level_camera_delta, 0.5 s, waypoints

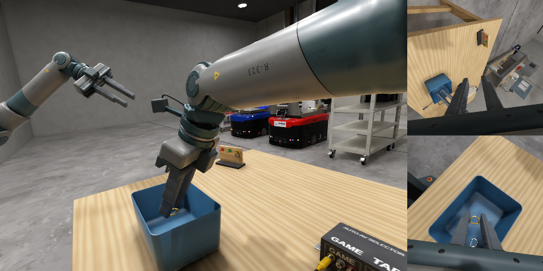R -85 226 380, -39 90 21, 48 0 88, 25. L -271 4 720, 83 54 -15, 50 -59 64, 31. Base. Camera 306, -1 21 98, 100 7 0

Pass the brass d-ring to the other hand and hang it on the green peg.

R529423577486542539497 L575532445594544486500
